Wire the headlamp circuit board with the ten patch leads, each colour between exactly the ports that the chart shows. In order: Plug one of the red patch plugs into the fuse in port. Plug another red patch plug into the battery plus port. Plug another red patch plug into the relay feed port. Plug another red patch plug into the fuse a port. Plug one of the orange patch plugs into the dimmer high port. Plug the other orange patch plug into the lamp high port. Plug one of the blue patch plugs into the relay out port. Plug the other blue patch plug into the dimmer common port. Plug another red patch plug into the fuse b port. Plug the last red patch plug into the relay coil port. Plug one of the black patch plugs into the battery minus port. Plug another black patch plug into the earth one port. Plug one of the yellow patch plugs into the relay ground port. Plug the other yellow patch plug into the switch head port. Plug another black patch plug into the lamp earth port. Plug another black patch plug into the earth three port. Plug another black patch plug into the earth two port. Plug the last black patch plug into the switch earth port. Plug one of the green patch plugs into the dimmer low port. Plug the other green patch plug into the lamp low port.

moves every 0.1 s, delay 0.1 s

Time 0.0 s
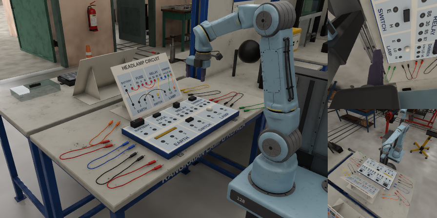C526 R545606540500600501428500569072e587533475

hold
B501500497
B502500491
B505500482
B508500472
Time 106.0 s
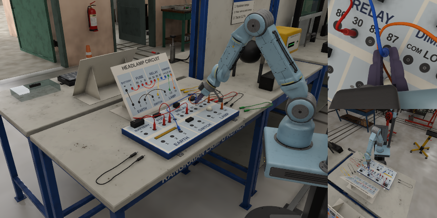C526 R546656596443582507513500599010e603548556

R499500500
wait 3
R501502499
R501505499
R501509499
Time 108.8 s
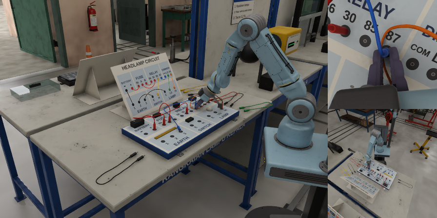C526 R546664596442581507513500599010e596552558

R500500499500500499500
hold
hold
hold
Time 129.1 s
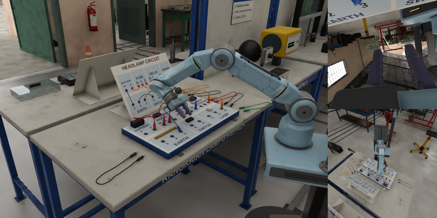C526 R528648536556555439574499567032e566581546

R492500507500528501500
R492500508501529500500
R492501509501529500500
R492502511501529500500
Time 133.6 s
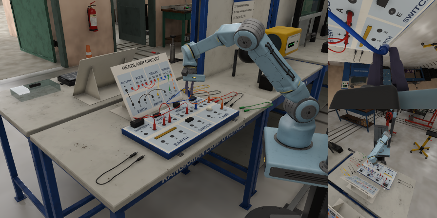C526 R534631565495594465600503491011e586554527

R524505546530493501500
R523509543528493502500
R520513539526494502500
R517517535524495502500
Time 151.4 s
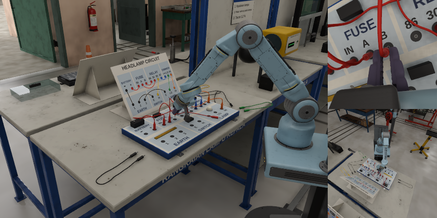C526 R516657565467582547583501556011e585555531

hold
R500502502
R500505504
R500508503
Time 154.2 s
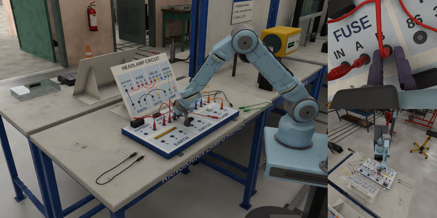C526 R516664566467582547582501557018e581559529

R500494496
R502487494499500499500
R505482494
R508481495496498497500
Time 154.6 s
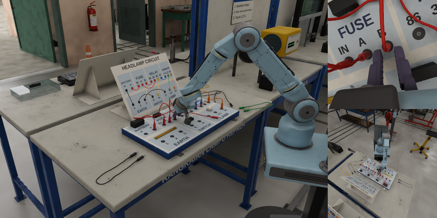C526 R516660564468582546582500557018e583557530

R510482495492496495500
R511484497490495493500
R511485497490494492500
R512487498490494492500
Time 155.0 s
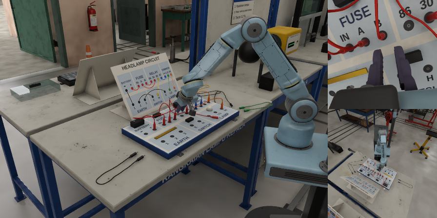C526 R521653562473590535579500561018e591551539

R513489499489494492505
R514491499488493491500
R516491500488493489500
R518492502487492487500
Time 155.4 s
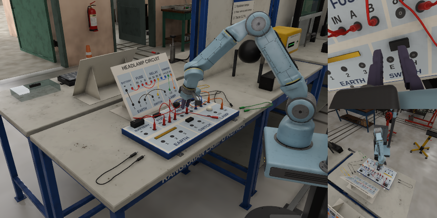C526 R528648561483597518573500569023e599548551

R519494502486491486500
R521496503485491484500
R523496503484490482500
R525499505484489480500
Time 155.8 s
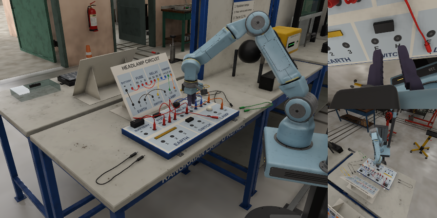C526 R537645562505600496563500578023e602550562

R526501506485488479500
R526504507486488478500
R526507508487488477500
R526511508487488476500
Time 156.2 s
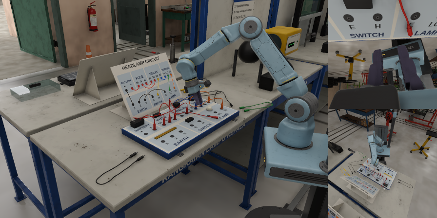C526 R548646565538590479549500587023e599557571

R523514508489489476500
R519517507491490478500
R514520505493492482500
R510520503496495489500e485524509
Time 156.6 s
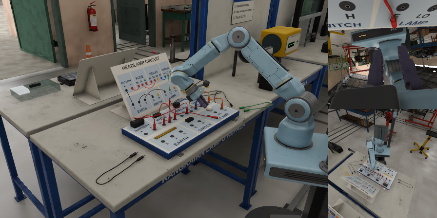C526 R557652568568568474535501594023e589569577

R505517502499497496500
R502510501500499499500
R500504500
hold
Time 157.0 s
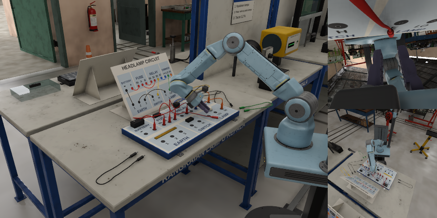C526 R559658568574563475532501595023e585576579

hold
R508502499
R516505497500499500500
R519508497
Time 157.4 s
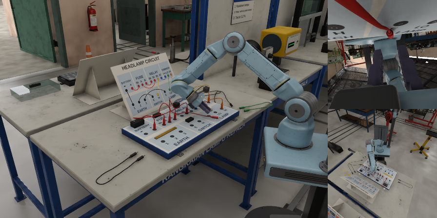C526 R561659568574563475532500595023e585575580

R518510497500498500500
R514512498
R509512498
R504511499
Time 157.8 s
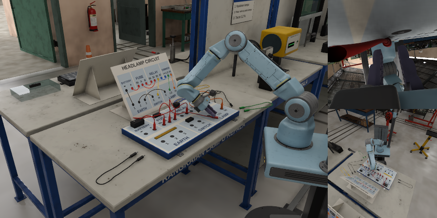C526 R568663567574563477530501596023e587574581

R501507500
R500504500
hold
hold
R500501500500500500477
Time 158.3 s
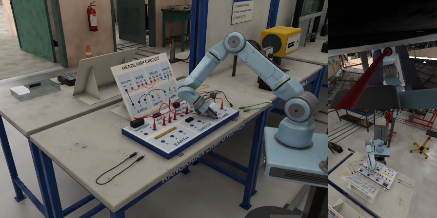C526 R569666567574563477530500595023e587575581

hold
hold
hold
hold
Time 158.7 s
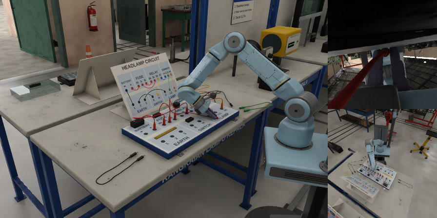C526 R569666567574563477530500595011e587575581

hold
hold
hold
R500488500
R498473500500500501500
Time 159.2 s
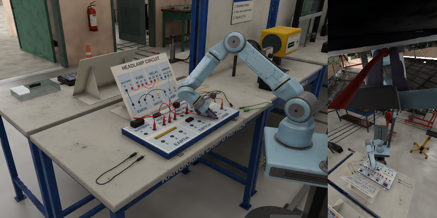C526 R569665567575563477530500596011e587575581

R494458501502503506500e522470491
R489449502504506512500e531461488
R483449502507509518500e535458483
R478456502509510522500e534463481
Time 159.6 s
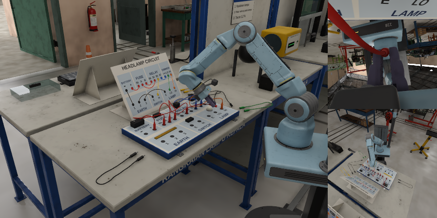C526 R565646567564573476536500593011e596563577

R474466503511511523500
R473475503512512523500
R473483504513512522500
R472489505514512523500
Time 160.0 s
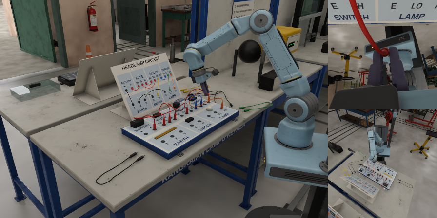C526 R554633568531593482551500586011e608549568

R472495505515512522500
R472499506516512521500
R474504506515510519500
R477507505515510517500
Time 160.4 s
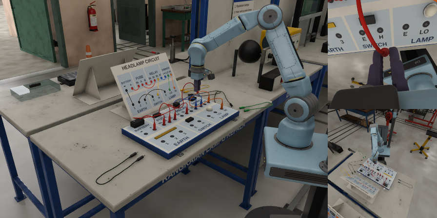C526 R542631571498600502565500576011e614543560

R480510504514509515500
R483511504513508513500
R486513504512507511500e489502487
R488514503511506509500
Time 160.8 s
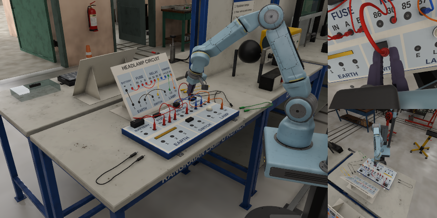C526 R533634573478595523574501567011e612541553

R490516503510505507500
R491515502509504506500
R492516502508504506500
R493517502508504506500
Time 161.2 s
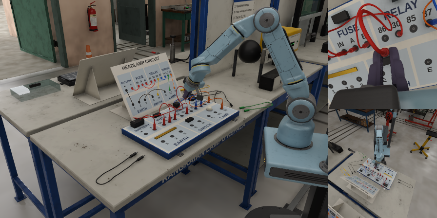C526 R529640574469587538579501562011e606543546

R494519502508504505500
R495519501507504504500e480510485
R497520501505503503500
R498521501503502502500
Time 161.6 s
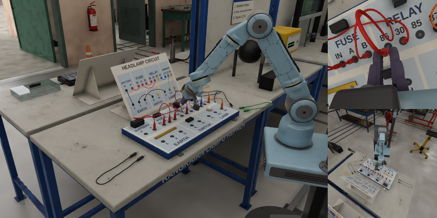C526 R526649575465580549582500558011e597547539

R499519500
R500515500
R500509500
R500503500
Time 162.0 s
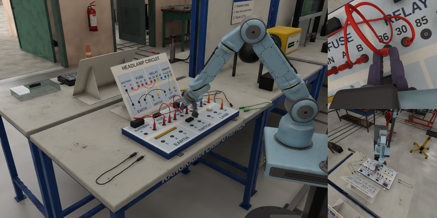C526 R525656575465579550582501557011e591551537

hold
hold
R499502501
R499505502
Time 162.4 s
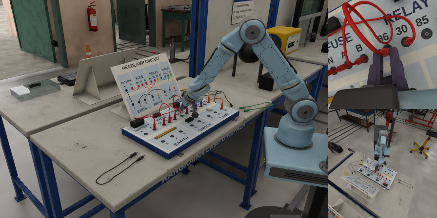C526 R525656575465579550582501557011e590552537

R500509502
R500511501
R500510500
R500509500
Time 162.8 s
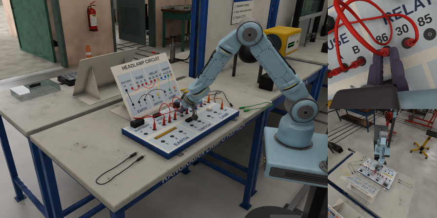C526 R525660576465579550582501557011e588554537

hold
hold
hold
R500506500
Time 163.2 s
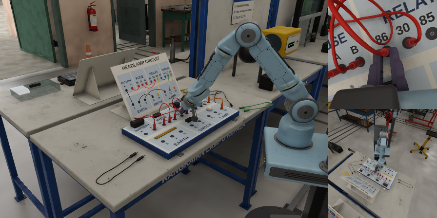C526 R525661576464579550582501557011e586555537

R501510500
R501511500
R501512500
hold
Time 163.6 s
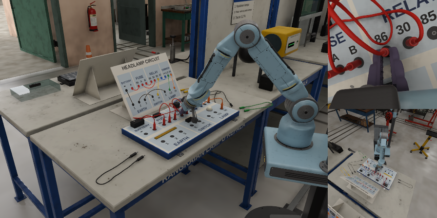C526 R525663576464578551582501557011e585556537

hold
R501504501
R500501501
hold
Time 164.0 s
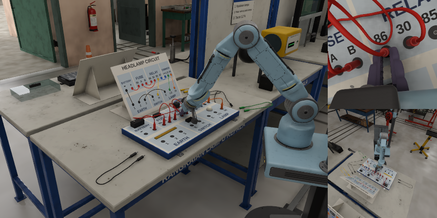C526 R525664576464578551582501557011e585556537

hold
R501500501500500500510
R501500501500500500507
hold
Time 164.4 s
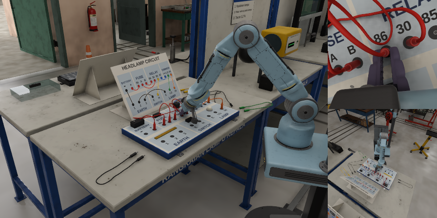C526 R525664576464579550582501557015e585556537

R500500501
hold
R500498499
R501494496
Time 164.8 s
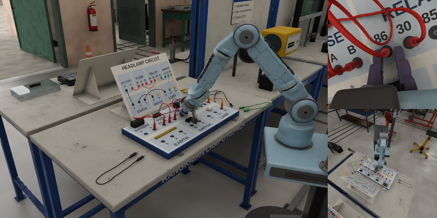C526 R525664576464579550582501557018e585556537

R504485494
R507475493500501500500
R514465496499503500500
R521459501498506499500
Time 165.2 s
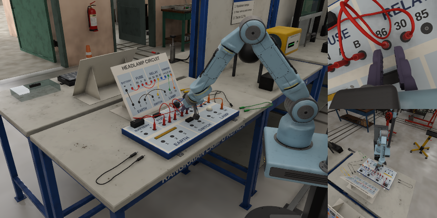C526 R528656573465579551583501556018e590552535

R528458509497509498500
R532463515495510497500
R534470522493511496500
R534476526491511496505
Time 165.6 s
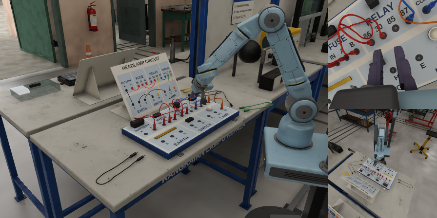C526 R541638578474583550590501544018e608541537

R533482528490510495500
R532487529489508495500
R530491529487507496500
R529494529486507496500
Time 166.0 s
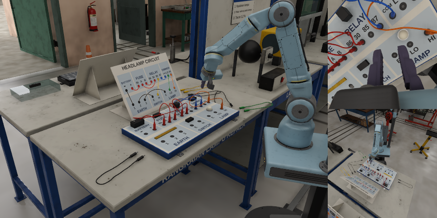C526 R555631590487591539595501531023e620536543

R528497528484507495500
R528500528483506496500
R530503531480505496500
R531506532478505495500
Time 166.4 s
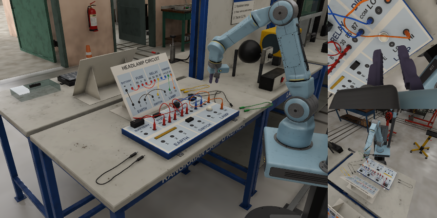C526 R568630602496599516598501521023e625537552

R530509532476505495500
R529512531474504496500
R528516530473503497500
R527519528472503497500
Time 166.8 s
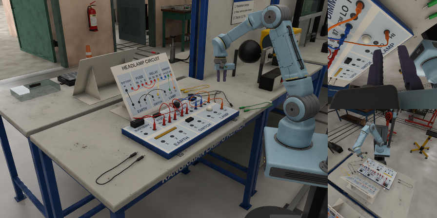C526 R581635616503598478599500513023e625543570

R524522524472502497500
R521525522473501497500
R519529520473501497500
R518534517474501497500
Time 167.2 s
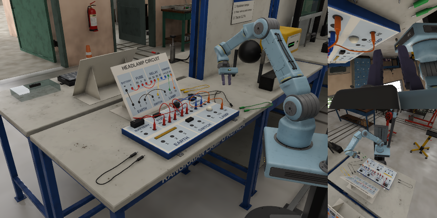C526 R591644626505580440600500509023e625560595

R514538513479500498500
R509540509485500499500
R505533504492500499500
R502524501
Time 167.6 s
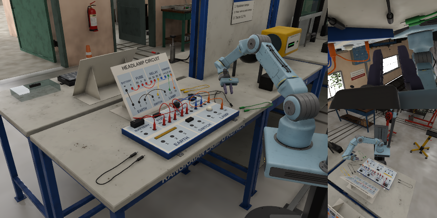C526 R596661632506559420600500508023e626583613

R500512500
R500505500
hold
hold
R502502492
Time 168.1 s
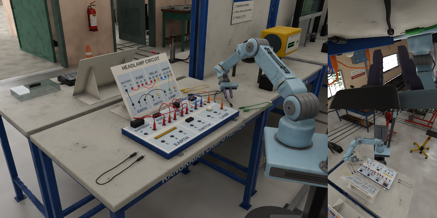C526 R597665632507559420600500508023e625588616

R504505483
R505508480
R505510482
R504511486
